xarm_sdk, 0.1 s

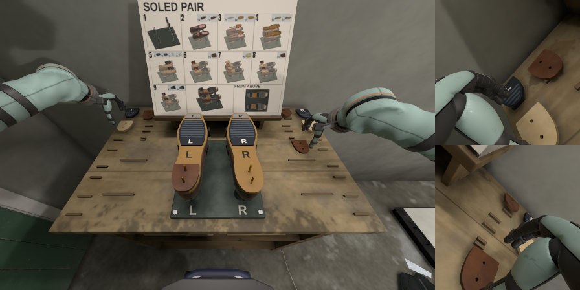R 578 -309 62, 1 0 -100, 99 -12 1, 67, tips 13 0 105, 18 78 105, 3 82 105. L 688 386 65, 0 0 -100, -100 1 0, 68, tips 12 2 104, 18 -79 105, 3 -80 105. Base. Head 0 33. Camera 237 0 420, 64 0 -76, 0 -100 0
right.set_servo_cartesian([578.0, -308.9, 61.9, 179.7, -0.1, 83.1])
right.set_gripper_position(708)
right.move_thumb(12.9, 0.2, 105.3)
right.move_index(17.9, 78.0, 105.5)
right.move_middle(3.5, 81.9, 105.1)
left.set_servo_cartesian([688.3, 385.7, 65.4, -179.8, 0.0, -90.7])
left.set_gripper_position(722)
left.move_thumb(12.1, 1.5, 104.3)
left.move_index(18.2, -79.4, 105.5)
left.move_middle(3.1, -79.6, 105.2)
base.move(0.0, 0.0, 0.0)
head.move(0.1, 32.6)

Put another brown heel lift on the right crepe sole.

right.set_servo_cartesian([578.0, -308.8, 56.3, 180.0, -0.1, 82.9])
right.set_gripper_position(661)
right.move_thumb(12.9, 1.1, 105.4)
right.move_index(17.9, 76.8, 105.4)
right.move_middle(3.4, 80.0, 105.1)
left.set_servo_cartesian([688.3, 385.6, 65.5, -179.8, 0.0, -90.7])
left.set_gripper_position(726)
left.move_thumb(12.2, 2.3, 104.3)
left.move_index(18.1, -80.0, 105.5)
left.move_middle(3.1, -79.4, 105.2)
head.move(-0.1, 32.4)
